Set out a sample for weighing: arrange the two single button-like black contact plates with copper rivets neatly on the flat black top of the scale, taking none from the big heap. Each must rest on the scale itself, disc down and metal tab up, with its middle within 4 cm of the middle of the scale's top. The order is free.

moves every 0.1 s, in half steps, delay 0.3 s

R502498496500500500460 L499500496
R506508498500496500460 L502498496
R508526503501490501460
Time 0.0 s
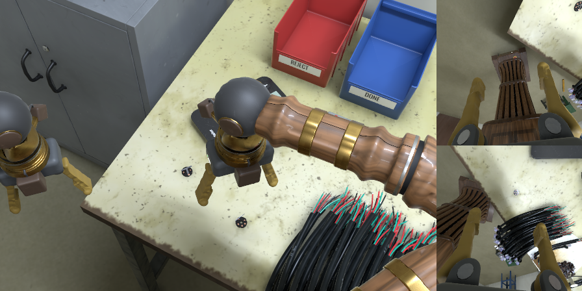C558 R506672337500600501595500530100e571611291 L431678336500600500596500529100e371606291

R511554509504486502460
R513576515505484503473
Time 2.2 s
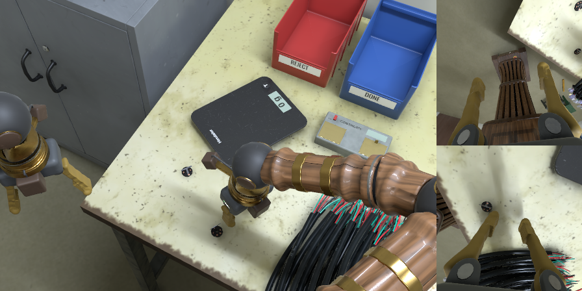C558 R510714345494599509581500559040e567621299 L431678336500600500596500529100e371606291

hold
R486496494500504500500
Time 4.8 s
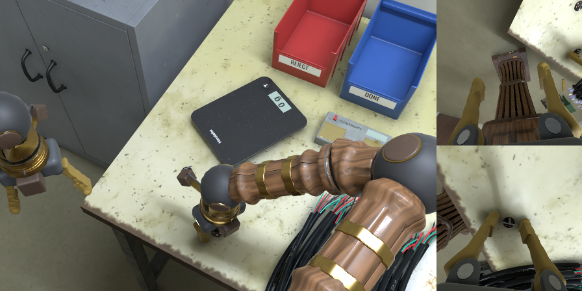C558 R498722340494599509585500553040e557619311 L431678336500600500596500529100e371606291

R503498497500500500460
hold
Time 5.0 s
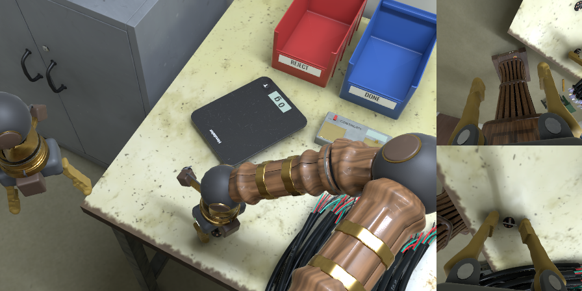C558 R498722340494599509585500553040e557619311 L431678336500600500596500529100e371606291

hold
hold
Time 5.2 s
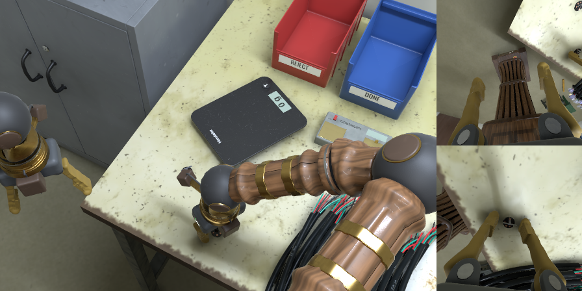C558 R498722340494599509585500553040e557619311 L431678336500600500596500529100e371606291

hold
hold
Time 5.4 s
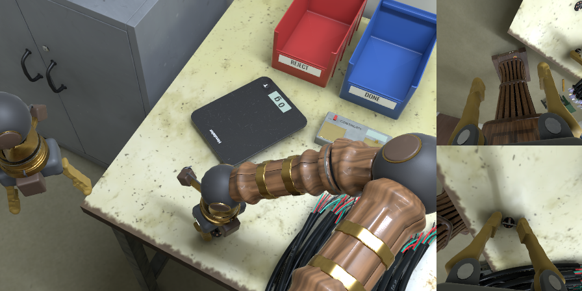C558 R498722340494599509585500553021e557619311 L431678336500600500596500529100e371606291

R503496495
R503482495
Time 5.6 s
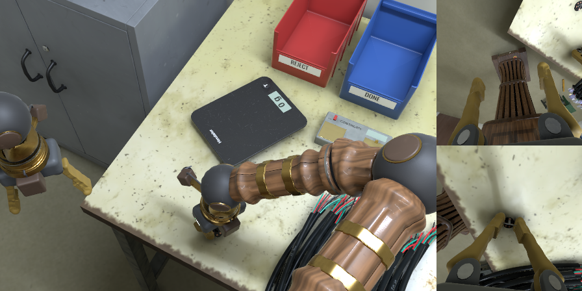C558 R498722340494599509585500553018e557619311 L431678336500600500596500529100e371606291

R503462497
R509442513e497480497
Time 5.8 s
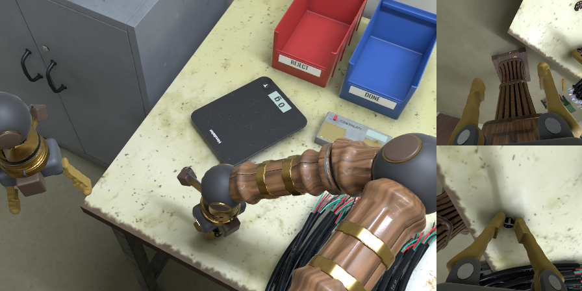C558 R498722340494599509585500553018e557619311 L431678336500600500596500529100e371606291

R515430535e497480497
R524442567
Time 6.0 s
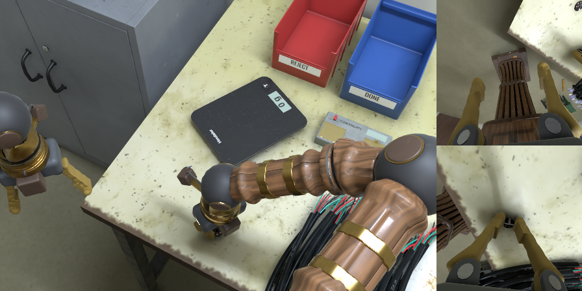C558 R498720340494599509585500553018e557619310 L431678336500600500596500529100e371606291

R534462593
R539482610
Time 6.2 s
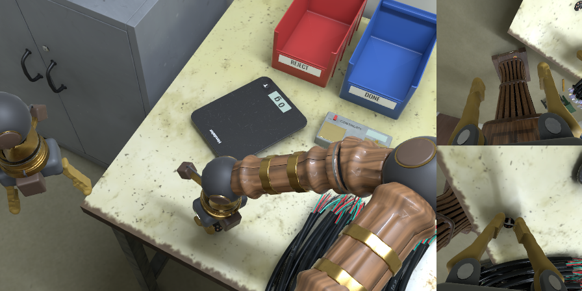C558 R498715341494599509585500553018e559617308 L431678336500600500596500529100e371606291

R540492617
R540496617501498499500e441516557
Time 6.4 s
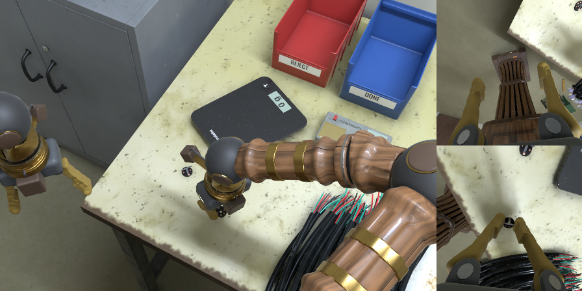C558 R500710348494599509585500553018e560616306 L431678336500600500596500529100e371605291

R538496616
R538496616
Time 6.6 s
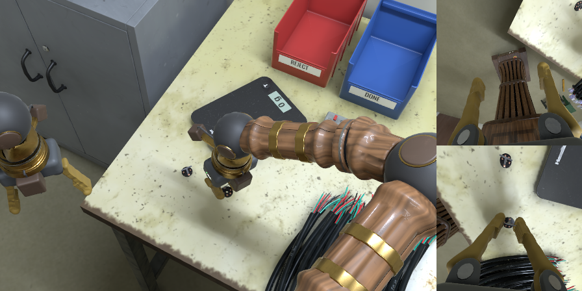C558 R503709358494599508585501553018e559615308 L431678336500600500596500529100e371605291

R540496614
R536498607
